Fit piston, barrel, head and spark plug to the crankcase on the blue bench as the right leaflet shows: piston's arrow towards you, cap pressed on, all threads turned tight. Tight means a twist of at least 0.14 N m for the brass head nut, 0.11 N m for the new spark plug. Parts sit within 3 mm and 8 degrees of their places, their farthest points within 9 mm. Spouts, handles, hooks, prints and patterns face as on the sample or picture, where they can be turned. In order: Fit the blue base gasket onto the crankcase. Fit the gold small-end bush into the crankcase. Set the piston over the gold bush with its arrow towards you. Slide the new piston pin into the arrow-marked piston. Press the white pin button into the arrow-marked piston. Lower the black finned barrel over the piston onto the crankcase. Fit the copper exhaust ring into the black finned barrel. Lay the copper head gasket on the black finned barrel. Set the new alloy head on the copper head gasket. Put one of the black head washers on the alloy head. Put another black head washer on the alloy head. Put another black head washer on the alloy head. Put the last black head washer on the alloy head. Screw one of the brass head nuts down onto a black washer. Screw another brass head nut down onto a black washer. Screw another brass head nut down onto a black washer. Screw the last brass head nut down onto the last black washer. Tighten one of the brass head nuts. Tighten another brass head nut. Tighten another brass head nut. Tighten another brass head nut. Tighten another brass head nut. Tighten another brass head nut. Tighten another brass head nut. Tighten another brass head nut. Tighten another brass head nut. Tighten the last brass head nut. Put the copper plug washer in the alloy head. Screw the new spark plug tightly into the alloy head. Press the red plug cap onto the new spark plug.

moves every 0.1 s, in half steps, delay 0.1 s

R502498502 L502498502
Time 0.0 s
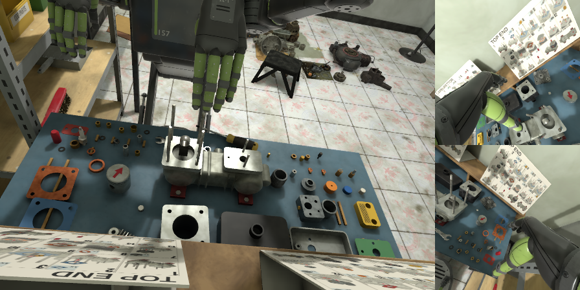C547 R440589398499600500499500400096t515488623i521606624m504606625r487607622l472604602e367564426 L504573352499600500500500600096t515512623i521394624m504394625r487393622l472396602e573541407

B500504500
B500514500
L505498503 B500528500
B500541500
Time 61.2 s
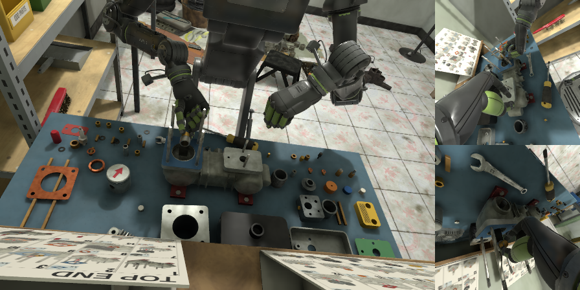C547 R500628372501504400565576504005t515534624i515561626m507545562r490543556l478542551e438616475 L556620381501600500595499531001t515465625i516442625m507457574r490460566l479461560e619617428

hold
R500500500
hold
R502500498
R501498496
hold
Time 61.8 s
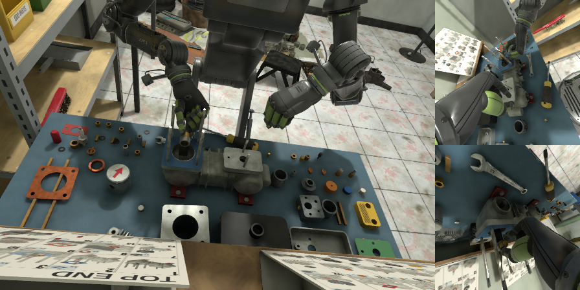C547 R500629372501504400565576504005t515533624i515561626m507545562r490543556l478542551e438616475 L556620381501600500595499531001t515465625i516442625m507457574r490460566l479461560e619617428

hold
R500500498
R500500500
R502500498
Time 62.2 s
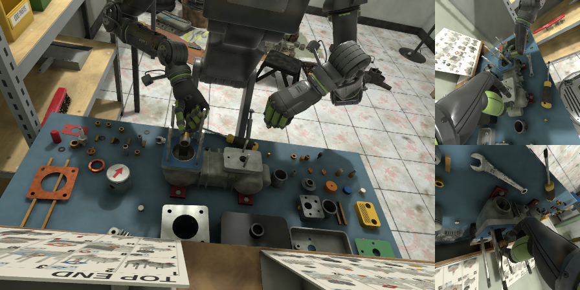C547 R500629372501504400565576504005t515533624i515561626m507545562r490543556l478542551e438616475 L556620381501600500595499531001t515465625i516442625m507457574r490460566l479461560e619617428

R501500496
hold
hold
R499498496t501517495i503483494
Rt501518494i503482493
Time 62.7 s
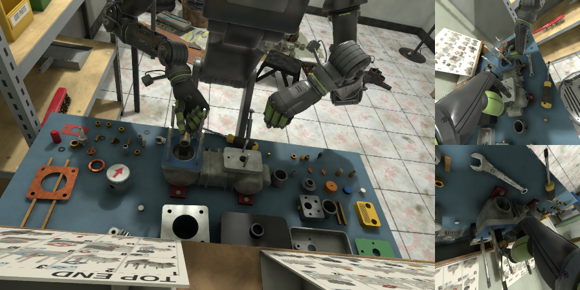C547 R500629372501504400565576504005t515533624i515561626m507545562r490543556l478542551e438617475 L556620381501600500595499531001t515465625i516442625m507457574r490460566l479461560e619617428

R499498494t502518494
R500500492
hold
R499498496
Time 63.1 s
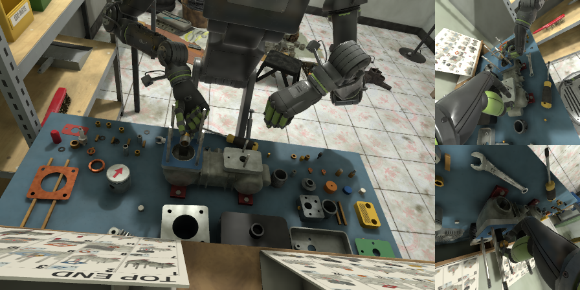C547 R500629372501504400565576504004t515533624i516560625m507545562r490543556l478542551e438617474 L556620381501600500595499531001t515465625i516442625m507457574r490460566l479461560e619617428

R499498496
hold
R499498494
R500498490
R499498486
R499498486
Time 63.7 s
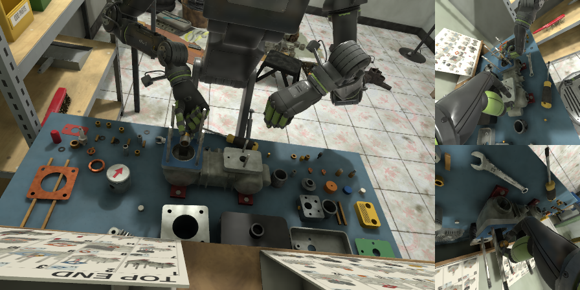C547 R500629371501504400565576504004t515533624i516560625m507545562r490543556l478542551e438617473 L556620381501600500595499531001t515465625i516442625m507457574r490460566l479461560e619617428

hold
hold
hold
R499498494
R500498498
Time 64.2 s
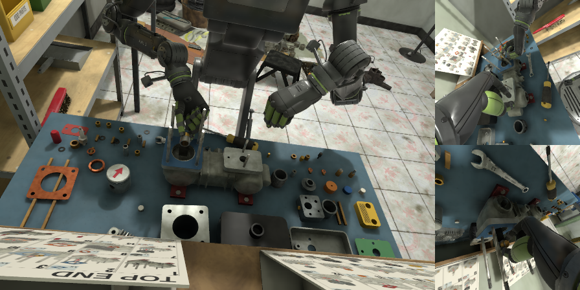C547 R500629371501504400565576504004t515533624i516560625m507545562r490543556l478542551e438617473 L556620381501600500595499531001t515465625i516442625m507457574r490460566l479461560e619617428

R500498500
R500498502
R500498502e508502509
R500498502e507504507
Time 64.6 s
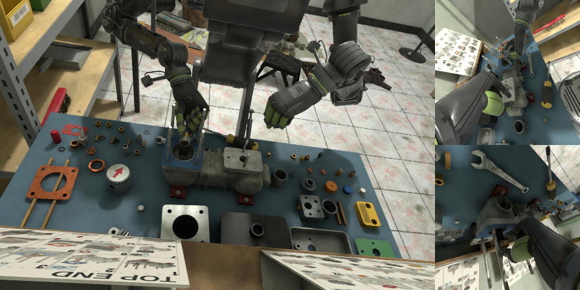C547 R500629371501504400565576504004t515533624i516560625m507545562r490543556l478542551e438617474 L556620381501600500595499531001t515465625i516442625m507457574r490460566l479461560e619617428

Re503502504
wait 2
R501498504
R499498506
hold
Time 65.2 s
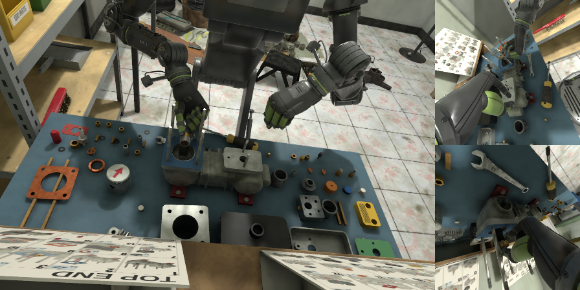C547 R500629371501504400565576504005t515533624i516560625m507545562r490543556l478542551e439617475 L556620381501600500595499531001t515465625i516442625m507457574r490460566l479461560e619617428

hold
R501498504
hold
hold
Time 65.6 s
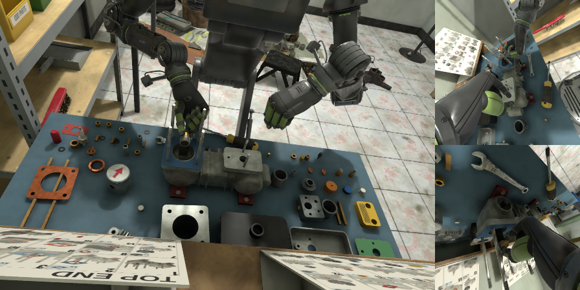C547 R500629371501504400565576504005t515533624i516560625m507545562r490543556l478542551e439617475 L556620381501600500595499531001t515465625i516442625m507457574r490460566l479461560e619617428

R502498500
R501498496
hold
hold
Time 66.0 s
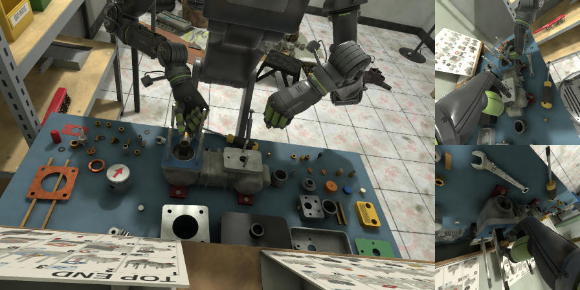C547 R500629371501504400565576504005t515533624i516560625m507545562r490543556l478542551e439617474 L556620381501600500595499531001t515465625i516442625m507457574r490460566l479461560e619617428

hold
R500498500t503516495i503485495
R500498502t503512496i502489496
R500498502t502510497i501491497
R501498504t501508498i500493498
R501498506t501507498i501494498m500500501
R501498506t501506499i501495499m500500502r500500501l501500501
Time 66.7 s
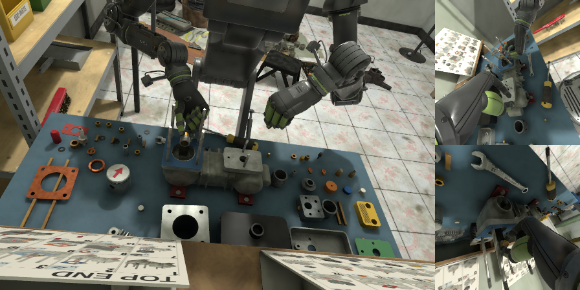C547 R500629371501504400565576504006t516532624i516561625m507545563r490543556l478542551e439617475 L556620381501600500595499531001t515465625i516442625m507457574r490460566l479461560e619617428

Rt501505499r500499502l501500502
R501498506i500496499m500500502l501499502
Rt501505499m500499503r500499502l500499502
hold
Rt500504499m500500502r500500502l500500502
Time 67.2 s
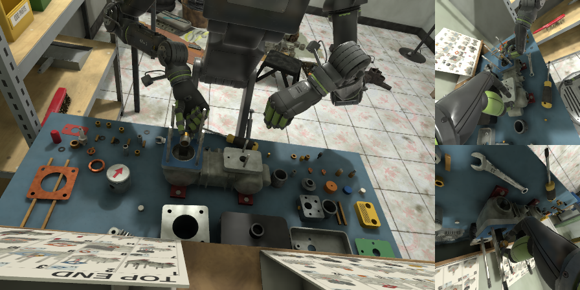C547 R500629372501504400565576504006t516532625i515562625m507544566r490542559l478541553e439617475 L556620381501600500595499531001t515465625i516442625m507457574r490460566l479461560e619617428

R503498504
R503498506i500496499m500500502
R502498508i500497499r500499501
R502498508
hold
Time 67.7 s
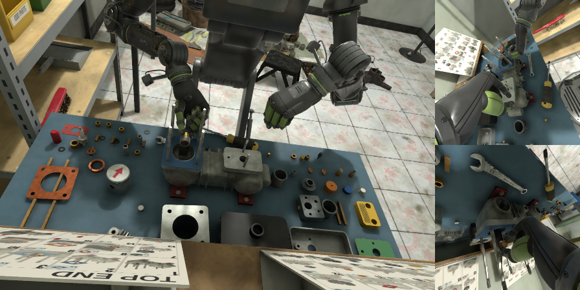C547 R500629373501504400565576504006t516532625i515561625m507544568r490541561l478541555e439617476 L556620381501600500595499531001t515465625i516442625m507457574r490460566l479461560e619617428

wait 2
Rt500510497i501493498l501499501
R500498502t501517495i502486496m499500499r500500499l501500500
R500498500498500502500t502522492i503481493m500500497r500501498l500501498
R502498500499500504500m500500497r500500497l500500498
R502498500500500512500i504481493m500500497r500501497l500500498
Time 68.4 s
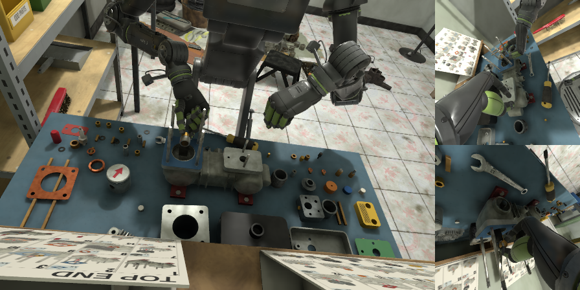C547 R500629372501504400564577504004t516533624i515560625m507544567r490541560l479541554e439617476 L556620381501600500595499531001t515465625i516442625m507457574r490460566l479461560e619617428

R502498498500500520500l500501498
R502498498499500527500m500501498r499501498l500501498
R501498496501500526500
R499498496501500516500
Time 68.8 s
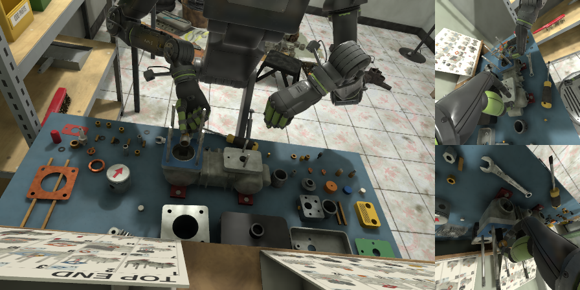C547 R500629372501504400550587504004t517534624i518561626m507545564r490542557l478541551e441619472 L556620381501600500595499531001t515465625i516442625m507457574r490460566l479461560e619617428

hold
hold
R500498498500500510500
R502498498500500520500
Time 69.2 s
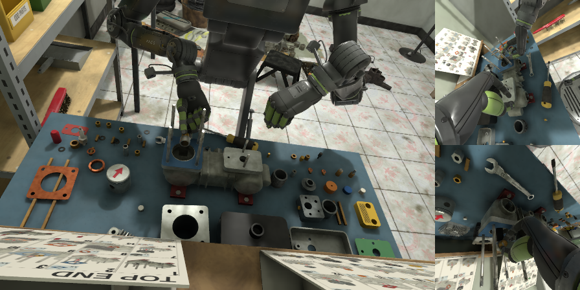C547 R500629372500504400547588504004t516534624i518561626m507545563r490542556l478541551e442619472 L556620381501600500595499531001t515465625i516442625m507457574r490460566l479461560e619617428

R502498498499500527500
R502498498500500529500
R502496498500502520500
hold
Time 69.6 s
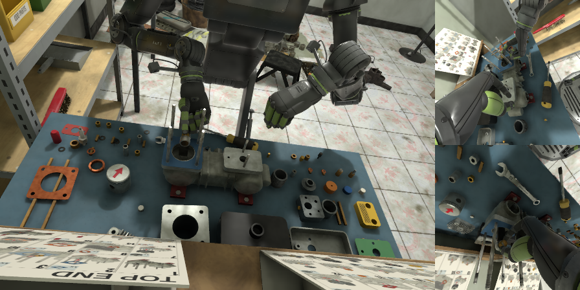C547 R500629372499504400529596504004t517534624i518561626m507545563r490542556l478541551e445621468 L556620381501600500595499531001t515465625i516442625m507457574r490460566l479461560e619617428

Rt501519493i501479492m500500499r500501499
R500498498
Rt502523491i502475489
R500496498500498498500t503534483i504465481m500500501
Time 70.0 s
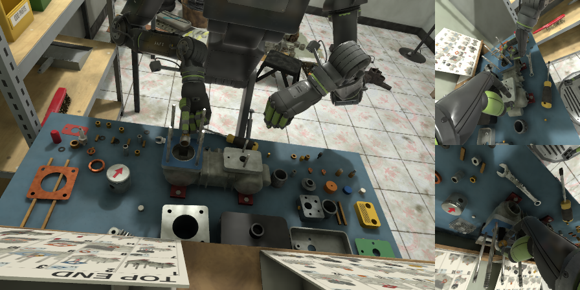C547 R500629372499504400528596504004t517534624i516561626m507545563r490543556l478541551e446622468 L556620381501600500595499531001t515465625i516442625m507457574r490460566l479461560e619617428

Rt504536482i507464480
R502496498499500496500t505536481i508464480
R502496498498500492500m500500499
R501496496499500486500
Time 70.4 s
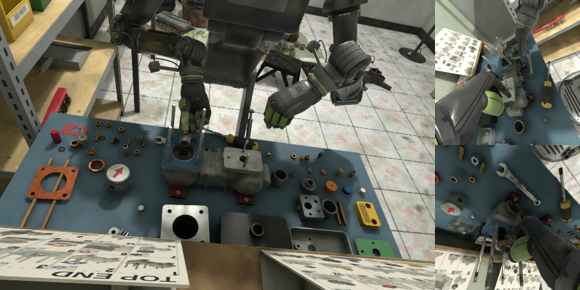C547 R501628372500504400530595504000t517539623i516557624m507545563r490543556l478541551e445621468 L556620381501600500595499531001t515465625i516442625m507457574r490460566l479461560e619617428

R490498490498502482500t505524487i506473484
R490498490500502478500t504518491i505477487e491494514
R490498490500502478500t501494504i499507502m499499512r500497510l501498508
R490498490499502486500t502495504
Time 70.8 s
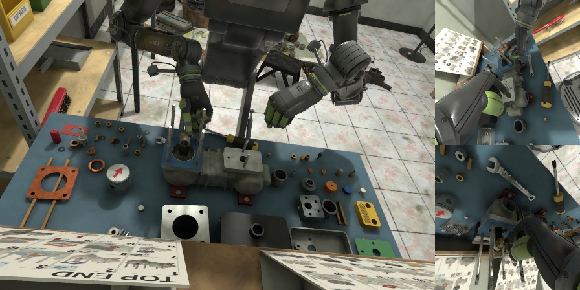C547 R502628372501505400544590505000t513546620i517554623m507544563r490543556l478541551e444620470 L556620381500600500595500531001t515465625i516442625m507457574r490460566l479461560e619617428

Rt502496504
Rt504501500i501495499m500500502
Rt504502499m500500499r500501499l500500499
Rt504503499i501493498m500500498r500501498 L496494499t500505500i499494500
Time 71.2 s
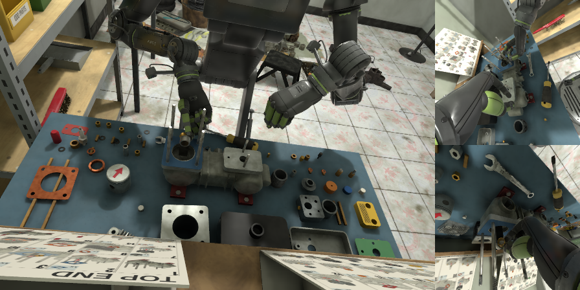C547 R501628371501504400548588504000t512543623i516559625m506543574r490540565l479539559e443620471 L556620381501600500595500531001t515465625i516442625m507457574r490460566l479461560e619617428

Rm500500498 L476476494502508500500t500517500i499482500
Rm500500498l501500499 L451456489502516498500t500525500i499475500e481466432
Rr500500499 L432446485501520496500e476446411
L419446481501522496500t500510499e458440410
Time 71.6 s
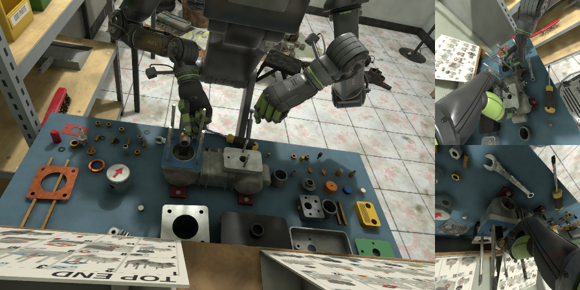C547 R501628371501504400548588504000t512543623i516558625m506544571r490541564l479539557e443620471 L547612379502600501598498521035t515488625i515419626m507457574r490460566l479461560e615610415

L410454479502526498500e438446423
L404466478502526498500e441440428
L400480479504524497500e450428432
L402488479502524498500e450426443
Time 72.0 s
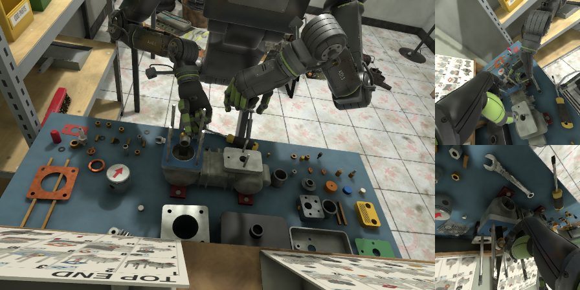C547 R501628371501504400548588504000t511543623i516558625m506544571r490541563l479539557e443620471 L529605374505600502600495504039t515490624i515416625m507457574r490460566l479461560e605600402

L402494477502524498500e431440459
L404502476502522500500
L423520483500518500500
L449540490500512500500e461492499
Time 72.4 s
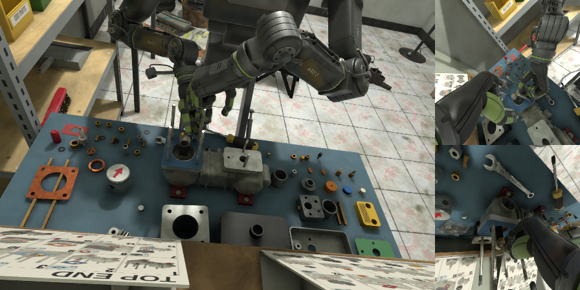C547 R501628371501505400548588504000t511543623i516558625m506544571r490541563l479539557e443620471 L507606368508600503599493485039t515490624i515416625m507457574r490460566l479461560e587586392

L476550494e494500501
L496548499498502502500e509510504
L502530502
hold
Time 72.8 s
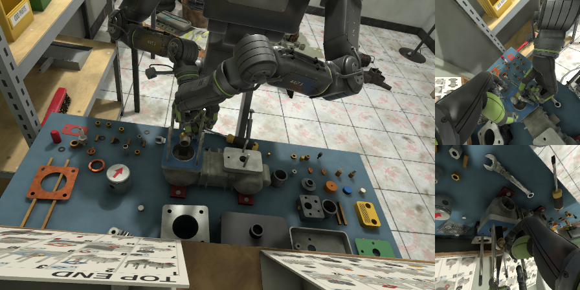C547 R501628371501505400548588504000t511543623i516558625m506544571r490541563l479539557e443620471 L504615368508600503598493482039t515490624i515416625m507457574r490460566l479461560e586587392

hold
L500498500
L500500500
L500512500
L498524500
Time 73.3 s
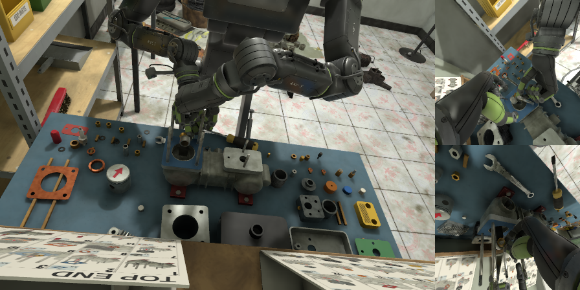C547 R501628371501505400548588504000t511543623i516558625m506544571r490541563l479539557e443620471 L504616368507600502598493483039t515490624i515416625m507457574r490460566l479461560e586587392

L498530500
L500528500
L500528500
L500528498
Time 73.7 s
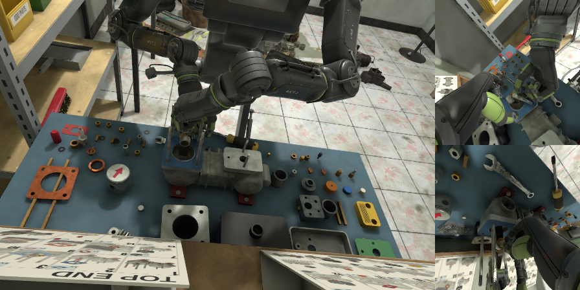C547 R501628371501505400548588504000t511543623i516558625m506544571r490541563l479539557e443620471 L504623367507600503598493483039t515490624i515416625m507457574r490460566l479461560e586590394

L500526500
L500526502
L502522502
L504518499
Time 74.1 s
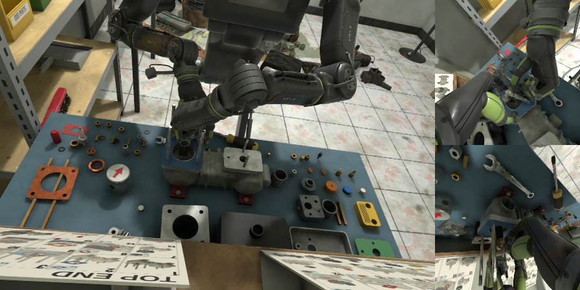C547 R501628371501505400548588504000t511543623i516558625m506544571r490541563l479539557e443620471 L504629367507600502598493483039t515490624i515416625m507457574r490460566l479461560e586593396

L508510498
L508504498
hold
L502498502
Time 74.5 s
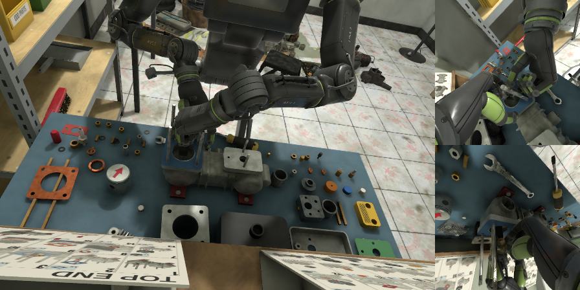C547 R501628371501505400548588504000t511543623i516558625m506544571r490541563l479539557e443620471 L505631367507600502598493483039t515490624i515415625m507457574r490460566l479461560e587594396

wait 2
L502500502i501501500
R495500495 L504500501
L507498503i501502500
R497500496
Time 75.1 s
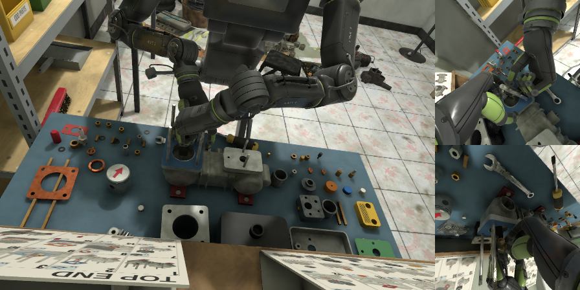C547 R501628371501505400548588504000t511543623i516558625m506544571r490541563l479539557e443620471 L506631367507600502598493483040t515491624i515414625m507457574r490460566l479461560e588594396

L505498503i501504500
L505498505i501505500
R497500496
Li501506500
